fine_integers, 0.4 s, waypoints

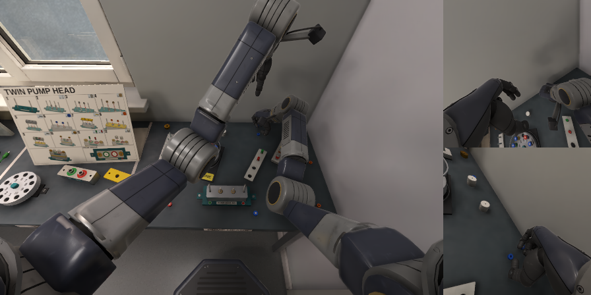R 676 -170 32, 0 0 -100, 87 49 0, 12, tips 17 28 107, 17 66 108, 7 44 75, -10 40 66, -22 39 59. L 603 -107 314, -1 0 -100, -100 2 1, 56, tips 15 -11 125, 24 -82 126, 6 -82 126, -10 -40 66, -21 -39 59. Base. Head 0 52. Camera 110 -1 635, 61 0 -79, 0 -100 0
67615,-16998,3225,15934,27072,-12,1229,1706,2766,10686,1739,6631,10798,655,4359,7463,-987,4042,6589,-2152,3869,5937,60338,-10736,31392,21977,-22381,-166,5552,1477,-1126,12484,2358,-8185,12586,598,-8170,12562,-979,-4021,6625,-2140,-3889,5946,0,0,0,10,9066

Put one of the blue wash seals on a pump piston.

67891,-17126,-39,15938,27077,-14,1239,1710,2761,10687,1676,6654,10819,654,4362,7476,-1018,4022,6645,-2117,3917,5933,60360,-10735,31384,21976,-22379,-164,5588,1464,-1054,12485,2353,-8180,12588,593,-8156,12561,-983,-4024,6587,-2117,-3890,5960,-11,6,0,16,9066
